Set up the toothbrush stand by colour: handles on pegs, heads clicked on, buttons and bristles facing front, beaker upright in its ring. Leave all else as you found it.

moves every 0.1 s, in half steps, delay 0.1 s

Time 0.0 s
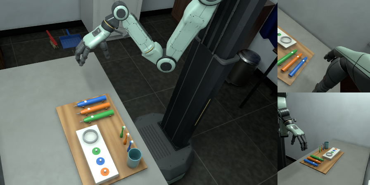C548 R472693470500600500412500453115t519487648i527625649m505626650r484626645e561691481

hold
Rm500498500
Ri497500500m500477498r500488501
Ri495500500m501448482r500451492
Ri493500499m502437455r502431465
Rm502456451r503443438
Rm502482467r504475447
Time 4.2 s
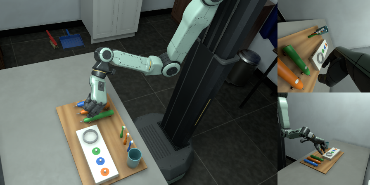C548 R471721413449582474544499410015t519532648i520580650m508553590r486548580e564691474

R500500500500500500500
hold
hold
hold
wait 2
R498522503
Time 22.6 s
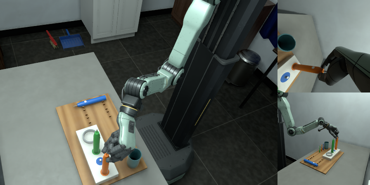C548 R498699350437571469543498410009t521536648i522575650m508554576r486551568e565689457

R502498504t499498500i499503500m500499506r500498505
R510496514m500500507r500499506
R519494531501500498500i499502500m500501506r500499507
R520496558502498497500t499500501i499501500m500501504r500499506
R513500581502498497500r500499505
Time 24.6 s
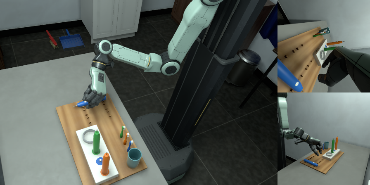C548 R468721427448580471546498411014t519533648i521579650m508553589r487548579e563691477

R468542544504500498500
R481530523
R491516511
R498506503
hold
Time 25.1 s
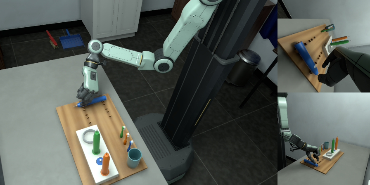C548 R460731437449582473546499411014t519533648i521579650m508553589r487548579e556690478

hold
R500500500
hold
hold
R497518498
R492536497503500499500
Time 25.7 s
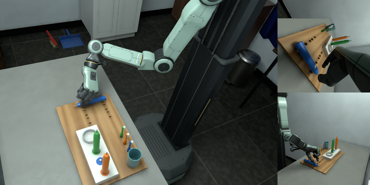C548 R459731437449582473546500411014t519533648i521579650m508553589r487548579e556690478

R494536498
R498528499t500501500i500499500
R500516500t500504500i500495500
R500506500
R500502500t500504500i501495500
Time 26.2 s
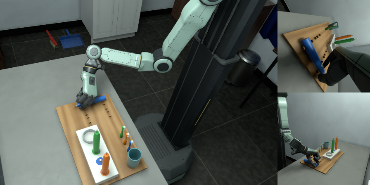C548 R458739437449582474546501411010t520535648i521577650m508553589r487548579e555690478

Rt500503500i501495500
R500502500t500499500i500499500
Rt500504499i500494498m500500499r500500499
Rt501509497i502490496m500500496r500500496
Rt501513497i502487496
Rt501512497m500500496r500500496
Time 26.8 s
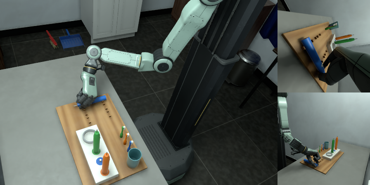C548 R458739437449582474546501411006t520538648i521573650m508553587r487548577e555689478

R502500501m500500496r500500497
Rt501507498i501492498m500500496r500500497
Rt501503499i501495499m500500496r500501497
R500498500m500500496r500501497
R502492501
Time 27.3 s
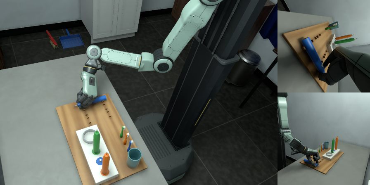C548 R458739437449582474546501411007t519538648i521574650m508553580r487549572e556690478

R502478501499500502500r500501498
R503462502t500506499
R505446503499500502500
R505430503498500503500
R506416502498500503500t501507498i501493498m500501499r500501500
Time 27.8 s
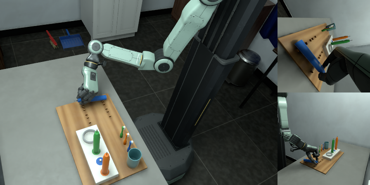C548 R459729437448581474546501411007t520538648i521574650m508553578r486550569e557690478

R508406503498500503500t501508498i501491498m500501498r500501499
R507400504497500505500t501509498i501490497
R507400504t500510497i501489496
R507414504498498503500t501511497i502488496m500500499
R503438502t501512497r500501499
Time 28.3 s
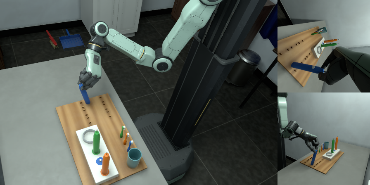C548 R461703438445579472545501411005t520538648i521571649m508554577r486551568e555689479

R502464501497500501500
R500486500
R500498500500500500500
hold
hold
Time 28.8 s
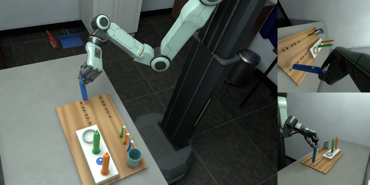C548 R462697439444578472546500411005t520539648i521572650m508554576r486552567e552689479

R505492492t501516495i502486495
R516482479499500502500i502485495
R532474461t502517495i503484495
R545470443497500501500
R553470427496498502500
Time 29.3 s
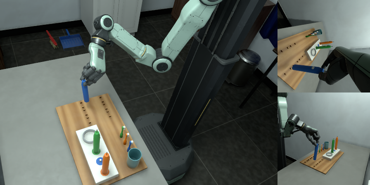C548 R467693432443577471546500411004t520539648i522572650m508554576r486552567e554689478

R558474419496498502500
R558478416496500502500
R557480413495498504500
R556484412
R554488411496498502500
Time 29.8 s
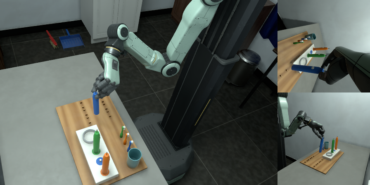C548 R482686409441575469546499411004t520540648i522572650m508554576r486552567e563691473

R550490409495498504500
R547494407495498504500
R542500404
R536508402496498502500
R520516404493498503500
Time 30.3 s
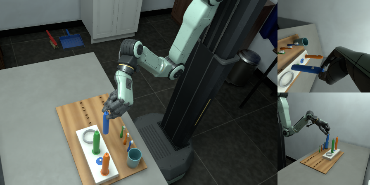C548 R495685383440573467547499412004t520540648i522572650m508554576r486552567e567691469

R505524409
R493528425496498502500
R484530443
R479524466496500502500
R482516484
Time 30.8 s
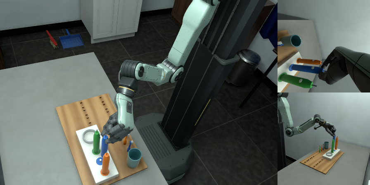C548 R495692363439571465547497412004t520540648i522572650m508554576r486552567e565690462

R487508494
R492504497
hold
hold
hold
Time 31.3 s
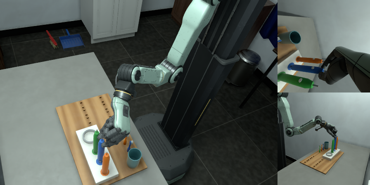C548 R492693361438570464547496412004t520540648i522572650m508554576r486552567e564690461

hold
hold
R500500500
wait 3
R500502496
R500504493
R500504496
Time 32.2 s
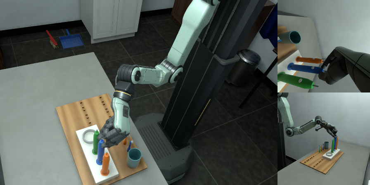C548 R492694360438570464547496412004t520540648i522572650m508554576r486552567e564690461

R501506498
R502512501t503517494
R501514503
R500514504
R498512506
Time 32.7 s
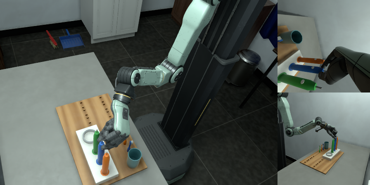C548 R492697360438570464547496412004t521540648i522572650m508554576r486552567e565690462

R500508507
hold
R500500500
hold
R500500500t501512497i501487496
R500502500t500504499i500496499
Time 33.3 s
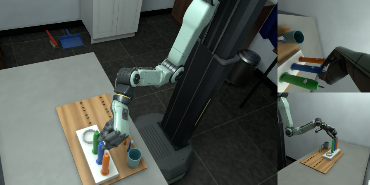C548 R492698361438570464547496412004t521540648i522572650m508554576r486552567e566690463

R500504500t500499500i501500500
Ri500501500
Ri500501500
Rt501500500
R500502500t501497500i500503500
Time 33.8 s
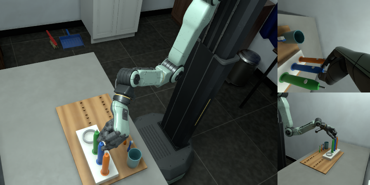C548 R492699361438570464547496412007t521538648i522574650m508554576r486552567e566690463

Rt501495500i500504500
hold
Rt498500501i499499500m499499513r500496512
R506498506t498502500i499496499
R515496514500500496500t499508499i501491498m500500508r500498507
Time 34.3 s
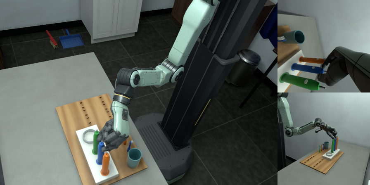C548 R492699361438570464547496412011t521534649i521577650m508552583r487549574e566690463

R530496528501500491500t499502500i500499500m500500503r500500503
R541498544501502487500t500503499i500497499m500500501r500500501
R547506560499504483500t499498501i499504501m500500502
R548514570500504481500
R544524577501502479500
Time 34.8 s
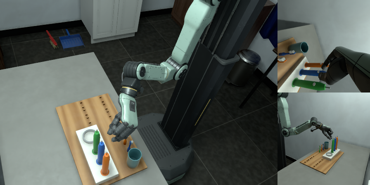C548 R503700373446576465545491411006t520538649i521574650m508552589r487548579e572692470

R538532578502502478500
R532542577502504478500
R526546571501504479500
R520546558502502482500
R514542542501502487500
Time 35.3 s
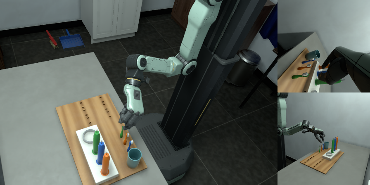C548 R513710393461586466540483410008t519537649i521576650m508553590r487548579e586693481

R507530523501502491500
R501518510502502494500
hold
R499502502
hold
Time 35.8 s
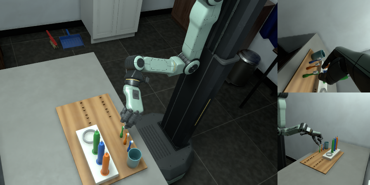C548 R514716398466588467538481409008t519537649i521576650m508553590r487548579e590692483

hold
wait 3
R497516498
R493530496
R495532497502498501500
R498524499t500504500i500498500
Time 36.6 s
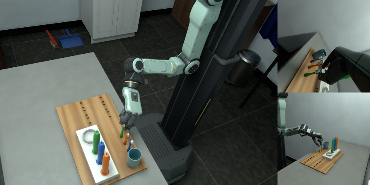C548 R513720398466588468538482409008t519537649i521576650m508553590r487548579e590692483

R498514499500500500500t500507500i500494500
R500506500t500507500
R500502500t500506500i501494500
R500502500t500502499i500498499
R500502500t501505498i501494498m500500499r500500499
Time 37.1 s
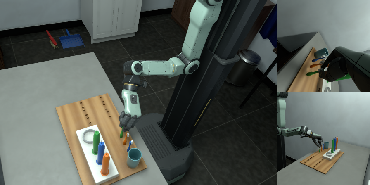C548 R513723397466588468539482410000t519543650i521571651m508553590r487548579e590692483

Rt501509497i501491497m500499496r500500496
hold
Rm500500496r500500496
Rm500500496r500500497
R500494500m500500496r500500497
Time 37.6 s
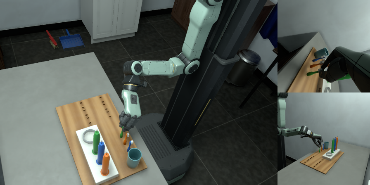C548 R513723397466588468539482410000t519544649i521569650m508552585r487548574e590692483

R500482500t502508498m500500496r500501497
R498460499
R496440495i501493498m500500496r500501497
R490422489502502501500
R483410482m500500497r500501498
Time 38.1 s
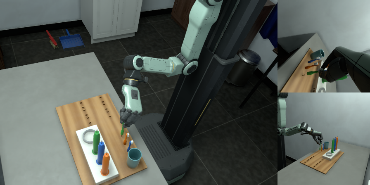C548 R512713397466588468538482409000t520544649i521570650m508552579r487549570e588693482

R477406473502502501500
R471406467m500501498r500502499
R462408462500502500500
R457414456502502501500
R453420451501502503500
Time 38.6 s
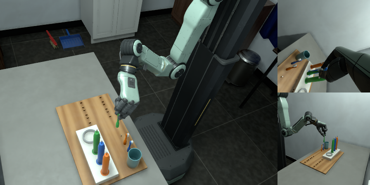C548 R504687389464588470537484408000t520544649i521570650m508553576r487552568e570692471

R448428448
R445442449500502500500
R446456451
R457478463499502502500
R468492475
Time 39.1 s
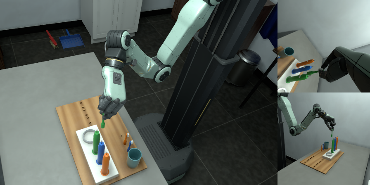C548 R490671375463588471535485408000t520544649i521570650m508553576r487552568e547684455

R482500487
R492502495
hold
hold
hold
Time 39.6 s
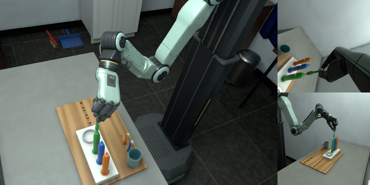C548 R486671372462588471535485408000t520544649i521570650m508553576r487552568e544682452

R500500500502500501500
hold
hold
hold
R501502503
R501504503
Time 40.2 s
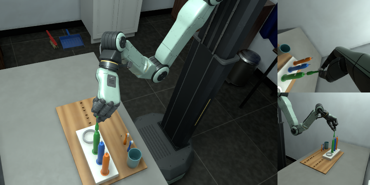C548 R486671372462588472535485407000t520544649i521570650m508553576r487552568e544682452

R501504503
R500506500
R500510500
R500512500
hold
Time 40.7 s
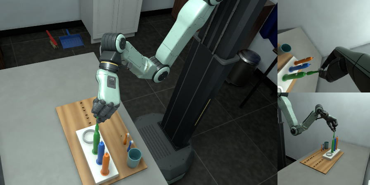C548 R486673373462588472535485407000t520544649i521570650m508553576r487552568e545683453

hold
hold
R500506500t501514495i502486495m500500501r500499501
R500512500t502523491i504477491m500500502
R500518500501502498500t503527489i505473488m500500501
R500524500i505472488m500501499r500501499
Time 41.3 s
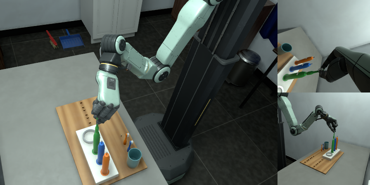C548 R486675373462588472535485407000t519545648i521569650m508553577r487551569e546683453

R500524500
R499520502500500500500
R497518501t508526490
R497516501
R500514500
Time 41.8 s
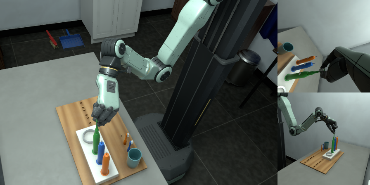C548 R486679373462588472534485407000t515546648i524568650m508554576r487552568e548684455

Rt511526490i503474488
hold
hold
R497508501t510522492i503478491
R497502501t504509497i501490497
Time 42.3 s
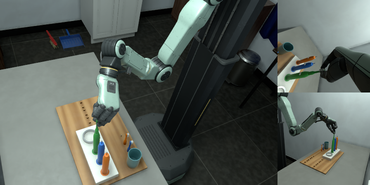C548 R487679373462588471534485407000t515546648i523568650m508554576r487552568e548685455

R498496499t499500500i499500500
R498492499t499500500i499500500
Rt500500499i500501500
Rt501500499
Rt501499499i501502499
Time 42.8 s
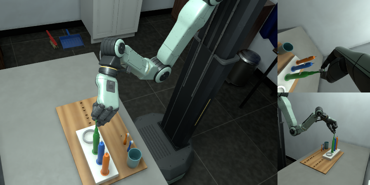C548 R486678373462588472534485407000t514544648i522570651m508554576r487552568e547684454

Rt502493500i500506499m500500502r500499502
Rt503492501i498507499m500499507r500498506
Rt503495501i498504500r500499506
R503498502t503499501i499500501m500500507r500499507
R515498507m500501504r500499506
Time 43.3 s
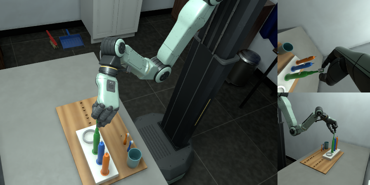C548 R486678373462588472534485407009t517537648i522577649m508553581r487550572e547684454

R531504515498498499500m500500503
R549516527m500500502r500499502
R564532533498498499500m500500502r500499501
R570552535m499500502
R567568535499498497500
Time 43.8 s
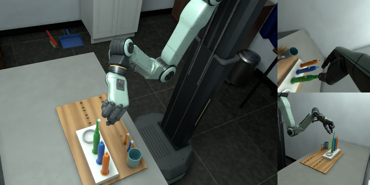C548 R496681378463588471535484408009t519537649i521576651m508554587r487548579e556688461

R562578532499496497500m500499501
R557584529498496499500m500499501
R551586528498498499500m500499501
R544584523499498497500
R532572518
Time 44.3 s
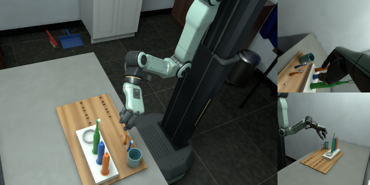C548 R513703387464588469537482409008t519537649i521576651m508552589r487548579e580693477

R521556511498498499500
R511536505
R503518502
hold
hold
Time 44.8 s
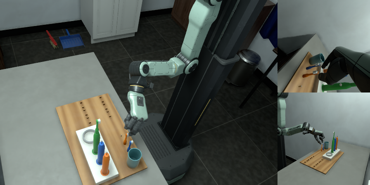C548 R519716389466588467538481409008t519537649i521576651m508552589r487548579e588692484

hold
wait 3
R497516498
R493530496502498501500
R495532497
R497524498500500500500t501502500i500497500
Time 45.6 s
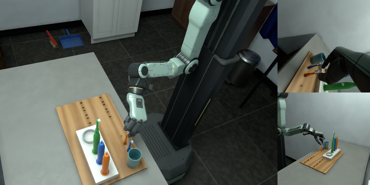C548 R518719389466588468539482410008t519537649i521576651m508552589r487548579e588692483

R500514500t500505500i500494500
R500506500t500505500i500494500
Rt500505500i501493500
R500502500t500505500i501493500
Rt500502499i500496499
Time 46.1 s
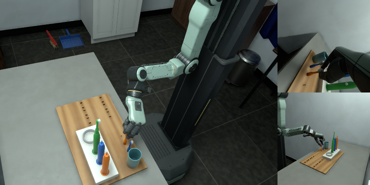C548 R518723389466588468539482410000t519542649i521570651m508552589r487548579e588692484

Rt501505498i501493497m500500498r500500498
Rt501508497i501492496m500500496r500500496
hold
Rt501509498i501492498m500500496r500500496
R500492500m500500496r500500497
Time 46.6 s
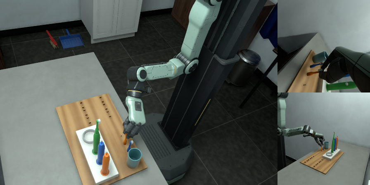C548 R518723389466588468539482410000t519542648i522568650m508552586r487548576e588692484

R500480500t502508498m500500496r500500497
R498458496m500500496r500501497
R496436491
R493418481500502500500m500500496r500501497
R489406472502502501500
